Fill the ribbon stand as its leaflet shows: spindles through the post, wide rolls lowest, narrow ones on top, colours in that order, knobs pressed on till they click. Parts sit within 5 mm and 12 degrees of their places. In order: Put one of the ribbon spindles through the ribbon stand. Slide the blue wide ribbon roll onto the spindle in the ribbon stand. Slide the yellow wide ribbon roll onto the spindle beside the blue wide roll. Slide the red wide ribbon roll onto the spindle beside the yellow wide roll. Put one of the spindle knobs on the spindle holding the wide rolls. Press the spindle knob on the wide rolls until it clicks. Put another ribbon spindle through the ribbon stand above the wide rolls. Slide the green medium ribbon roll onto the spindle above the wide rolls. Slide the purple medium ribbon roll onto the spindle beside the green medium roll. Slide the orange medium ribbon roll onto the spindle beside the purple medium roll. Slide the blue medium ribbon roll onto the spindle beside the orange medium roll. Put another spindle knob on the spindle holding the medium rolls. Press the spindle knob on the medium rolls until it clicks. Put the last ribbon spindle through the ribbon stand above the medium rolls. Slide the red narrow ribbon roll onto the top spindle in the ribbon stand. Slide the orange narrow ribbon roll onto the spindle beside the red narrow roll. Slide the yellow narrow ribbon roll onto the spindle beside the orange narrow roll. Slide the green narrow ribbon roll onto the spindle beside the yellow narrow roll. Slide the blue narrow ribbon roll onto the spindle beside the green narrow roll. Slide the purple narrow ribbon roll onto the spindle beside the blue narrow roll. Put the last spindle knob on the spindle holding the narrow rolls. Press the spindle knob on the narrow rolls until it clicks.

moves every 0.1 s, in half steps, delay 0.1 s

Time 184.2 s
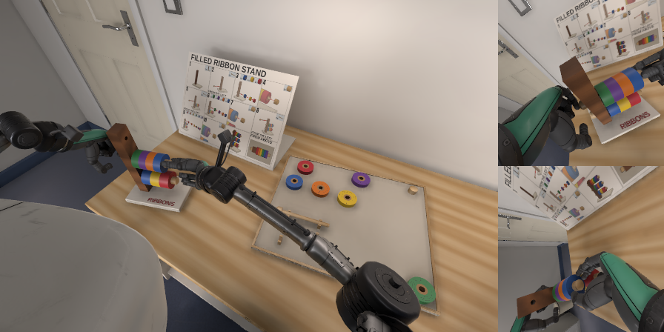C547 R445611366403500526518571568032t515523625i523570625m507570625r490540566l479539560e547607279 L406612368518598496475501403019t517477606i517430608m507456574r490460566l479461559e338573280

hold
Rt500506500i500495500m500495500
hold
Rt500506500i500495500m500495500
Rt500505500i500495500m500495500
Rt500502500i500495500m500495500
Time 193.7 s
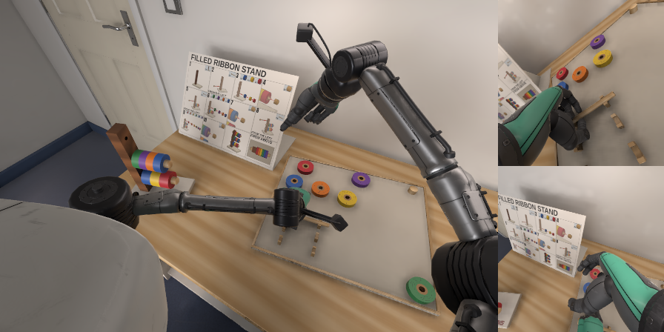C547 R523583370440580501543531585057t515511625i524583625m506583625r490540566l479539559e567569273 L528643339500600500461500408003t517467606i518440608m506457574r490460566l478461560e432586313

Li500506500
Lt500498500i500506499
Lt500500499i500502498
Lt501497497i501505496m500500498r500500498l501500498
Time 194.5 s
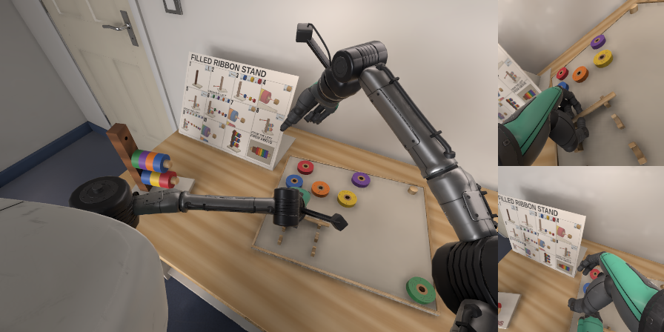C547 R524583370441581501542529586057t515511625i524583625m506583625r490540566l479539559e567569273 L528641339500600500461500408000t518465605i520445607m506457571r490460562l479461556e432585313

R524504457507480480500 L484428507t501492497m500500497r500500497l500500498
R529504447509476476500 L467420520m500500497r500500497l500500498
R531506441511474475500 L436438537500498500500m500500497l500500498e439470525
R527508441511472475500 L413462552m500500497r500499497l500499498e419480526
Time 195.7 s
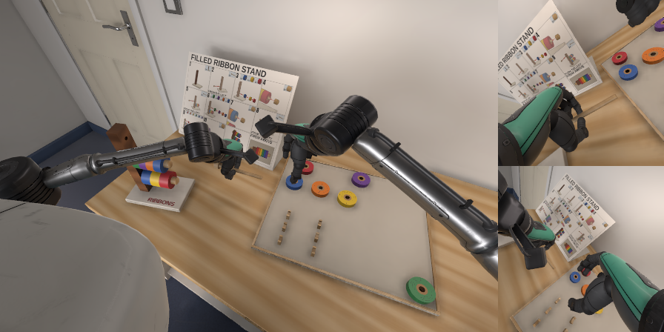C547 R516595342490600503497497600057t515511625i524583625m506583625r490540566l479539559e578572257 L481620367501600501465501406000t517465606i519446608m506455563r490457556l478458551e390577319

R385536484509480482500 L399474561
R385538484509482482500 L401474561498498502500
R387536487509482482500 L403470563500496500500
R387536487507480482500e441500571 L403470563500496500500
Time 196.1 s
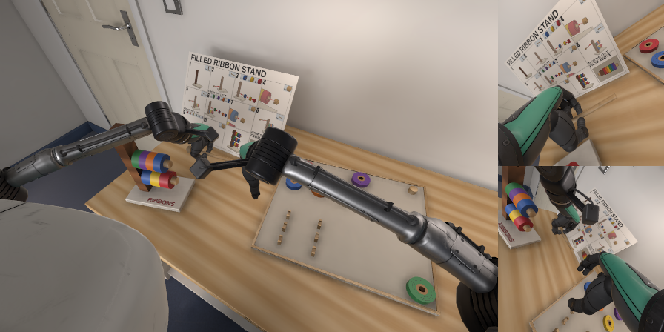C547 R494602340503600508484492598057t515511625i524583625m506583625r490540566l479539559e570574270 L461615380500600500466500406000t517465606i519446608m506455563r490457556l478458551e378575315

R387536487507480482500e433496571 L403470561
R387536485509482482500e423498570 L403466561500498500500
R387538485509482482500e415504568 L403466561500496500500
R387538487509480482500e409502562 L403466563
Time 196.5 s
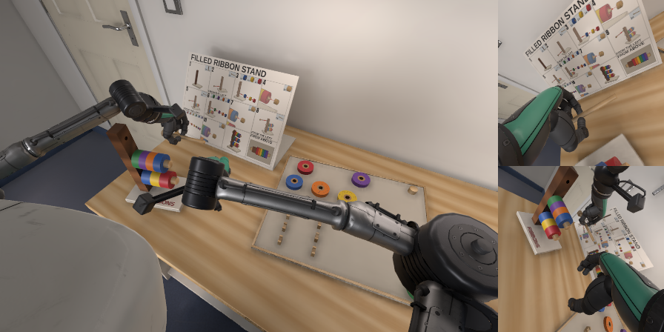C547 R472610337514598514470490595057t515511625i524583625m506583625r490540566l479539559e554573284 L442609392500600500468500405000t517465606i519446608m506455563r490457556l478458551e371573312

R387536487509480482500e403500555 L405464561
R389536485509482484500e400502547 L403466557500498500500
R391536485509482484500e396504539 L400466549500496500500
R397534487509482484500e398502529 L394466539
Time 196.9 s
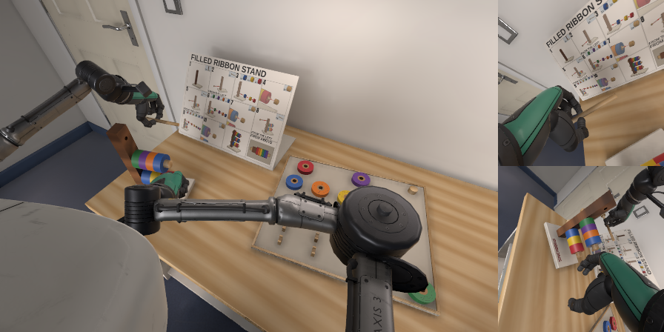C547 R452616335522595521458490590057t515511625i524583625m506583625r490540566l479539559e539573292 L425603403501600500469500405000t517465606i519446608m506455563r490457556l478458551e370572312

R408530488507484486500 L391468513502496500500
R422524490507486488500 L391472483502496500500
R440518493504490490500e440518507 L402476449500496502500
R456512494504492494500e456528502 L417482426500496500500
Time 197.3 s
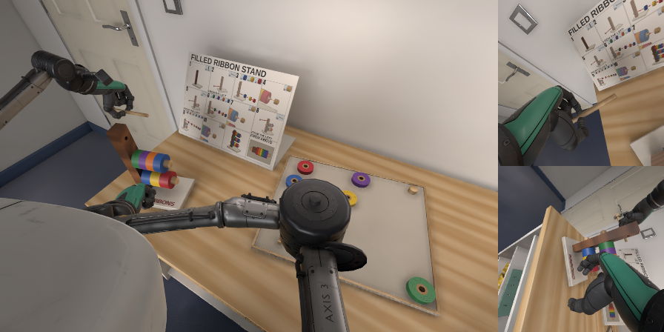C547 R433622334530591528447491584057t515511625i524583625m506583625r490540566l479539559e517575297 L401596403501600501472501404000t517465606i519446608m506455563r490457556l478458551e359570305

R476508495e478526501 L432488413500496500500
R492500498502498500500 L444492411500496500500
L458494420
L471494435498498500500
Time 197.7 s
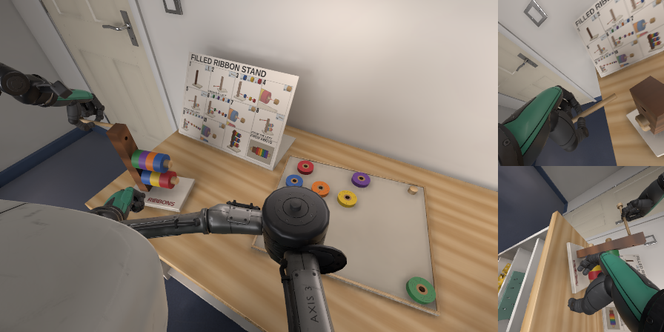C547 R430624333531590530446491583057t515511625i524583625m506583625r490540566l479539559e514578297 L390595388500600502474502403000t517465606i519446608m506455563r490457556l478458551e347571293

L490498453
L506498468
L511498485
R500500500
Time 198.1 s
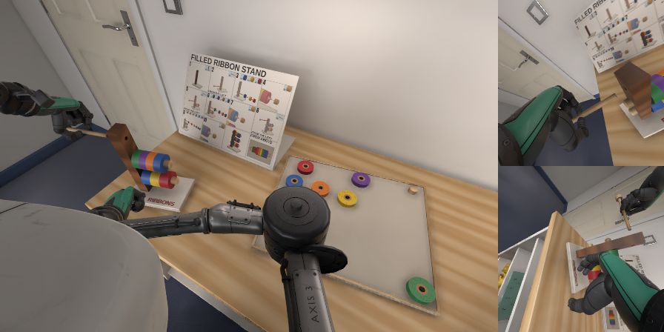C547 R430623333531590530446491583057t515511625i524583625m506583625r490540566l479539559e514578297 L388594379500600501475501403000t517465606i519446608m506455563r490457556l478458551e341571284

L502500500498500500500
hold
hold
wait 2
Lt502492496i502509494l501501502
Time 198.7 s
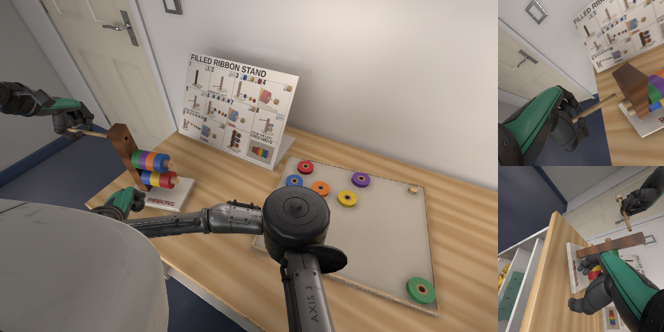C547 R430623333531590530446491583057t515511625i524583625m506583625r490540566l479539559e514578297 L388594379500600500475500403000t517465606i519446608m506455563r490457556l478458551e341571285

hold
hold
Ll501501501
hold
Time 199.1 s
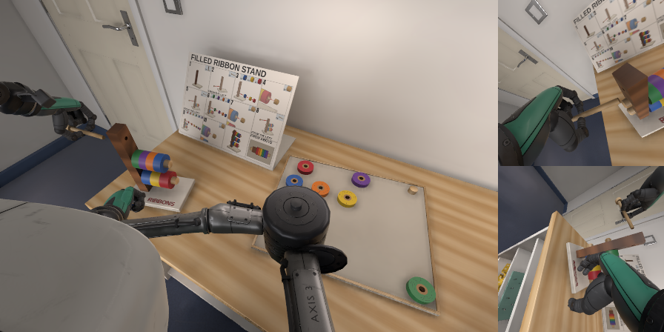C547 R430623333531590530446491583057t515511625i524583625m506583625r490540566l479539559e514578297 L388594379500600500475500403000t518465606i522446608m506455563r490457556l478459552e341571285

Ll501501501
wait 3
L500498500500496502500e498492496
L500500500502490504500
L500500500502484506500
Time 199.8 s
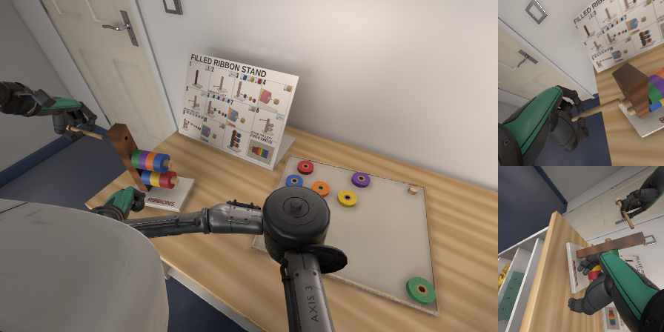C547 R430623333531590530446491583057t515511625i524583625m506583625r490540566l479539559e514578297 L388594379500600500476500403000t518464605i522446608m506455563r490457556l479460553e341571285

L498504500502480508500
L498502502502480508500
L500502502504482506500
L500502500502486506500
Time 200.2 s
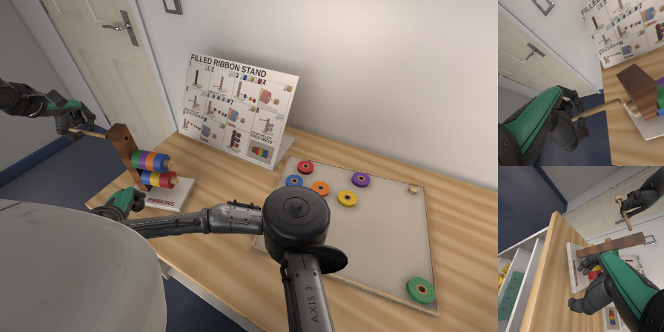C547 R430624333531590530446491583057t515511625i524583625m506583625r490540566l479539559e514578297 L388595379495600501490501401000t518464605i522446608m506455563r490457556l479460553e342570286

hold
L500500500500496502500
hold
hold
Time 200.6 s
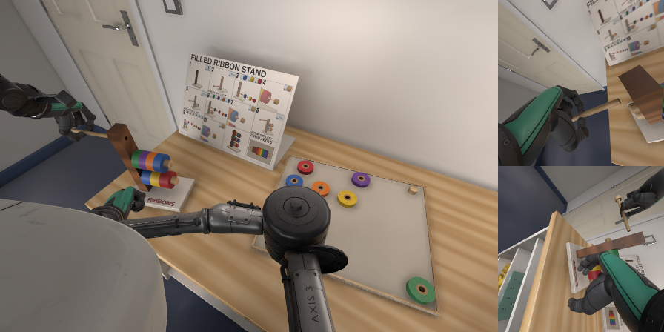C547 R430623333531590530446491583057t515511625i524583625m506583625r490540566l479539559e514578297 L387595379492600501495501400000t518464605i522446608m506455563r490457556l479460553e342570286

hold
L500498498
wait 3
L508500500
L514502499
L518502497
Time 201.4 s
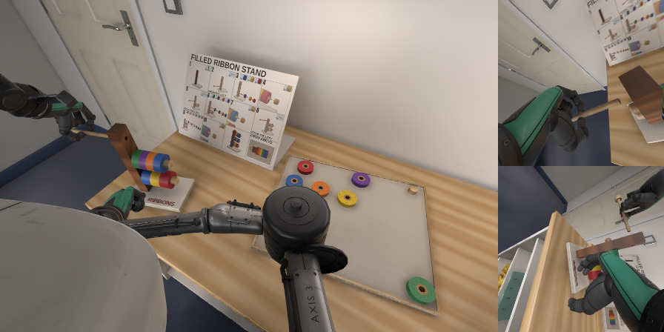C547 R430623333531590530446491583057t515511625i524583625m506583625r490540566l479539559e514578297 L388595379493600502495501400000t518464605i522446608m506455563r490457556l479460553e343570287

L516500497
L514498497
L510498496
L510498496
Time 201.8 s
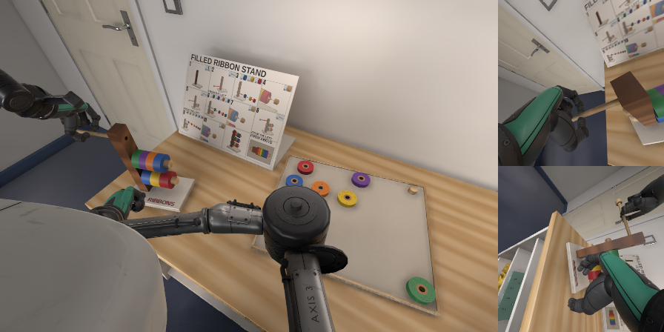C547 R430623333531590530446491583057t515511625i524583625m506583625r490540566l479539559e514578297 L391595379492600502495501400000t518464605i522446608m506455563r490457556l479460553e343570288

L510500496
hold
hold
L500498500
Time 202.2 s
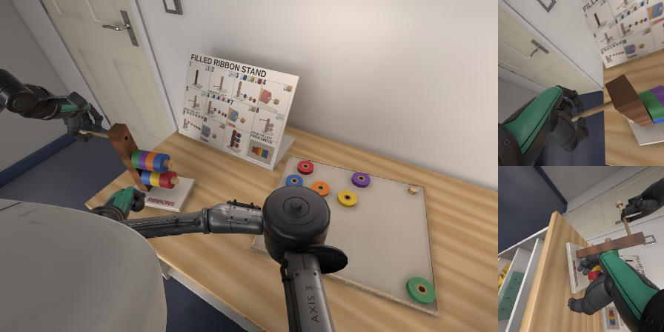C547 R430623333531590530446491583057t515511625i524583625m506583625r490540566l479539559e514578297 L393596378492600501495501400000t518464605i522446608m506455563r490457556l479460553e344570288

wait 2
L510498494500496500500
L521498489500494502500
L535498486
L541498488
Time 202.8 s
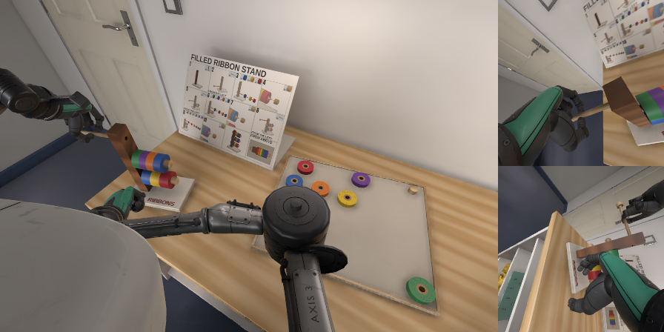C547 R430623333531590530446491583057t515511625i524583625m506583625r490540566l479539559e514578297 L395595377492600501498501400000t518464605i522446608m506455563r490457556l479460553e345570290

L539498490
L528498491
L516500495
hold
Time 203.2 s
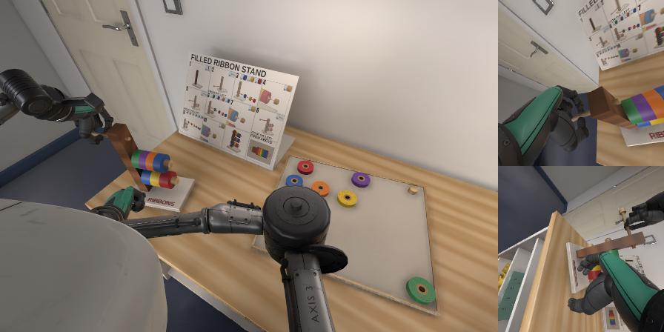C547 R430623333531590530446491583057t515511625i524583625m506583625r490540566l479539559e514578297 L402595375491600501498501400000t518464605i522446608m506455563r490457556l479460553e346570292

hold
hold
R523498511500508502500 L500498500t501496498i499505497l500501501
R549498524500518506500 Lt500500501i500501500l500500501
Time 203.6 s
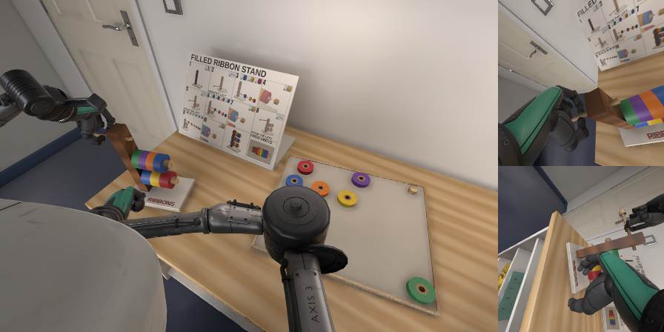C547 R430623333531590530446491584057t515511625i524583625m506583625r490540566l479539559e514578297 L403595375491600501498501400000t518464605i522446608m506455563r490457556l479460553e347570292

R578496538500528510500 Lt500501500i500499500l500499500
R594496545499534512500 Lt500502500i500499500l500499500
R604496549499538512500 Lt500502500i500498499
R606494551499540512500e565502485 Lt500503500i500497499m500500501r500500501
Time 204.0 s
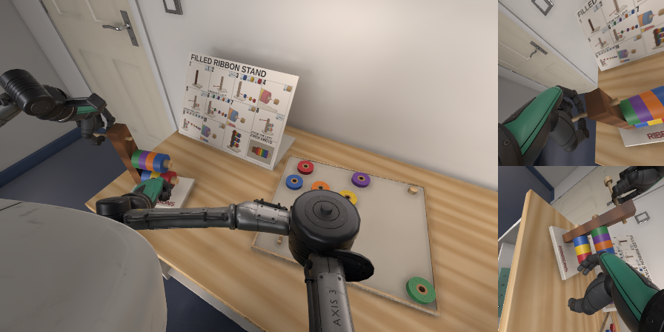C547 R449623342529593522468488594057t515511625i524583625m506583625r490540566l479539559e528580295 L403595375491600501498501400003t517467606i522444608m506455563r490457556l478460553e347570292

R608494553502540510500e561500483 Lt500508501i499489499m500501505r500500503l501501502
R608494553502540510500e559500483 L498498500t499511500i498486500m500500506r500502505l501502503
R608496551499538512500e555504481 L482500503500502496500t499507500i496490500m500500506r500504505l501502503
R608494551499540512500e549504480 L462500508498508490500m500500505r500502505l500500502
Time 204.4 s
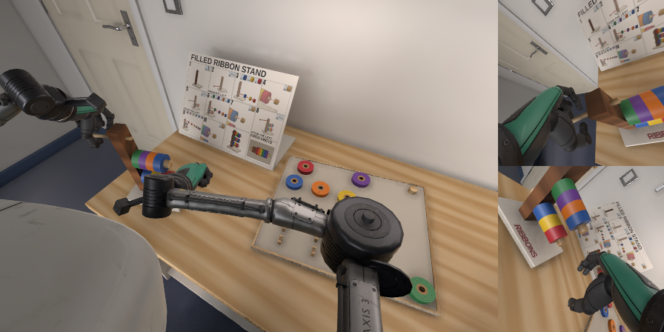C547 R471622352526595515496486599057t515511625i524583625m506583625r490540566l479539559e540581292 L402595375492600501497501400020t517477606i520430608m506455569r490459561l479462556e346570292

R606492551499540512500e543502478 L433500515497514484500t500499500i497499500m500501505r500501505l500500502
R606494551501540512500e537502480 L417502518497518480500r500499503
R608496551501538512500e535500482 L421502510497518478500r500500502l501500502
R608496553502538510500 L440502499497518478500
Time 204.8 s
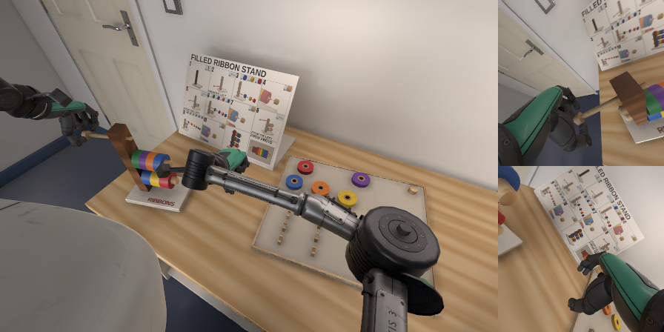C547 R489621361522597509521486597057t515511625i524583625m506583625r490540566l479539559e546581289 L389596378503600499488500401019t517477606i517430608m506456574r490460565l478462558e342570286

R608494553499538512500 L465500488497516482500l500499501
R608492551499540512500 L481500481497514484500
R610494549501540512500 L493500482499510488500
R610494551502540510500e506492496 L495500486498506492500
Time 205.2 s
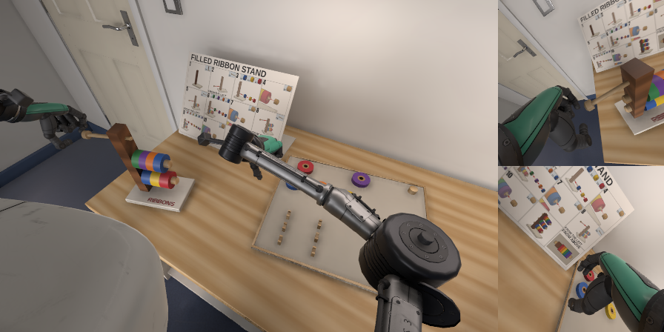C547 R514620372514599503550490586057t515511625i524583625m506583625r490540566l479539559e552581286 L383596375516599496477500403019t517476606i517429608m506456574r490460566l478461559e338571278

R610494551502538510500e500490502 L498500492498504496500
R606494551502538510500e490490508
R598500547501538512500e483494511
R586506540502536510500
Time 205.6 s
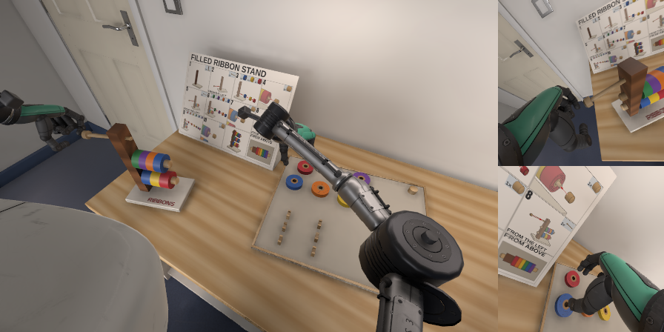C547 R532620381507600500570495572057t515511625i524583625m506583625r490540566l479539559e551580286 L383596374518598495475500403019t517476606i517429608m506456574r490460566l478461559e337571277

R561520529502530508500
R537530518502524506500
R516536509502518504500
R506532504502512504500
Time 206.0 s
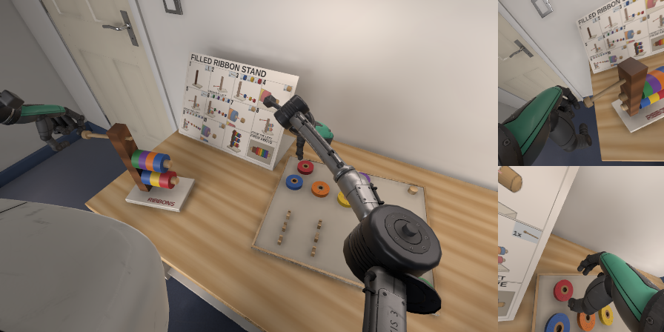C547 R544625386500600500584500555057t515511625i524583625m506583625r490540566l479539559e545581289 L383596374518598495475500403019t517476606i517429608m506456574r490460566l478461559e337571277

R500518502502506502500
hold
hold
hold
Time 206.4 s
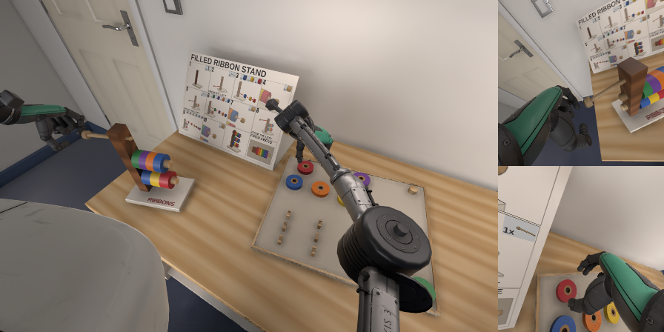C547 R544628386499600500585500553057t515511625i524583625m506583625r490540566l479539559e544582290 L383596374518598495475500403019t517476606i517429608m506456574r490460566l478461559e337571277

hold
R494516496500502500500 L502498496
R490534494 L506498494502500500500
R490546494 L508496492
R494544498 L508496492
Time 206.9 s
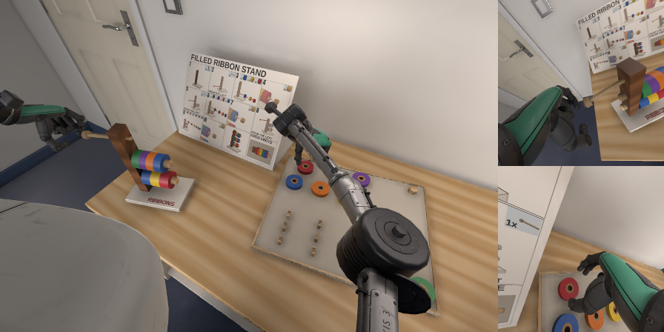C547 R543632386500600500586500552057t515511625i524583625m506583625r490540566l479539559e544585289 L384596374518598496475501403019t517476606i517429608m506456574r490460566l478461559e337571277

R498538500 L516496493
R500528500 L528496491
R502514500 L540496492
R500506498 L545496490
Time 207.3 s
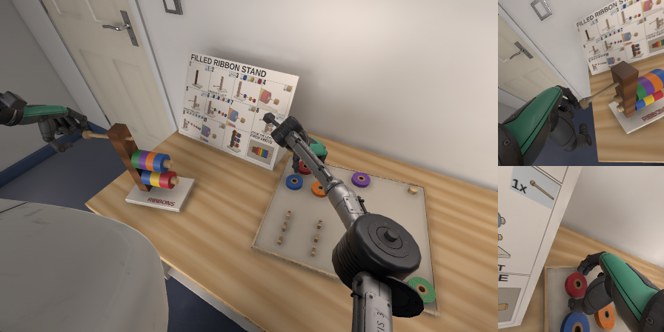C547 R542639386500600500586500552057t515511625i524583625m506583625r490540566l479539559e543587289 L388595372518598496475501403019t517476606i517429608m506456574r490460566l478461559e337571277

L547496490
L547496488
L545496490
L545496490e505494512
